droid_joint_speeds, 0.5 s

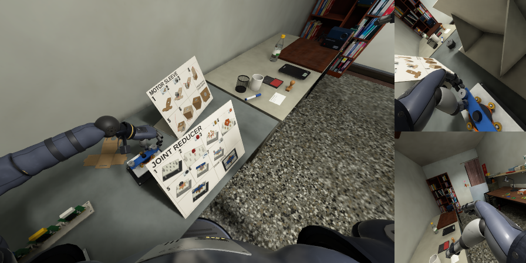R joints 44 88 -4 131 36 -92 120, 470 -469 584, 91 -5 -40, 8 -95 31, 96, tips 15 -12 123, 21 106 124, 4 106 125, -13 107 122, -28 104 102. L joints 53 57 -71 108 77 -48 -15, 486 173 102, 0 -1 -100, -50 87 -1, 28, tips 15 -25 124, 24 -68 125, 6 -68 125, -10 -40 66, -21 -39 59. Torso joints 672. Base. Camera 126 -5 654, 62 -4 -79, -6 -100 0

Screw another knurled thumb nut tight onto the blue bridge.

[0.03, -0.05, -0.01, 0.00, -0.02, -0.03, -0.04, 0.00, 0.000, 0.000, 0.000, 0.000, 0.000, 0.000, 0.000, 0.000, 0.000, 0.000, 0.000, 0.000, 0.000, 0.000, 0.000, 0.00, 0.00, 0.00, 0.00, 0.00, 0.00, 0.00, 0.94, 0.001, -0.019, -0.003, 0.001, 0.009, -0.001, 0.000, 0.014, -0.002, 0.000, 0.000, 0.000, 0.000, 0.000, 0.000, 0.000, 0.000, 0.000, 0.000]
